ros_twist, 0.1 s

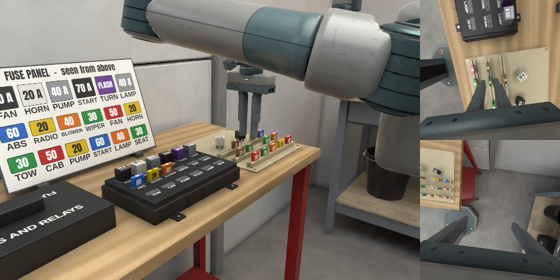R 412 -441 1155, 0 0 -100, 0 -100 0, 128. L 484 -3 939, 0 1 -100, 100 3 0, 25. Base. Camera -34 766 1212, 62 -72 -31, -76 -65 1

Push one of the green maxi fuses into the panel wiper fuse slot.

right_twist: {linear: {x: 0.000, y: 0.000, z: 0.000}, angular: {x: 0.00, y: 0.00, z: 0.00}}
right_gripper: {position: 0.128}
left_twist: {linear: {x: 0.007, y: 0.002, z: -0.019}, angular: {x: 0.00, y: 0.00, z: 0.00}}
left_gripper: {position: 0.025}
cmd_vel: {linear: {x: 0.000, y: 0.000}, angular: {z: 0.00}}
